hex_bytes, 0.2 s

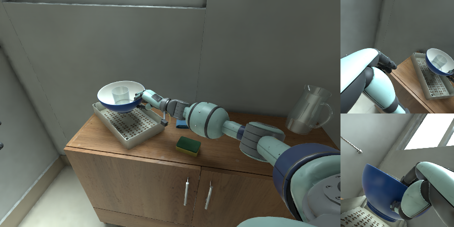R -146 453 676, -67 62 40, -53 -78 32, 0, tips 16 39 122, 20 56 124, 5 53 122, -13 56 122. L -368 261 274, 62 65 44, 69 -18 -70, 96, tips 15 12 123, 21 -106 124, 4 -106 125, -13 -107 122. Camera 591, 0 60 80, 100 -1 0

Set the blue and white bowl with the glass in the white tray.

7F374E896800800800FFF800800800800800800800800800800800800800800800800800800000800800800800800800800800800800800800
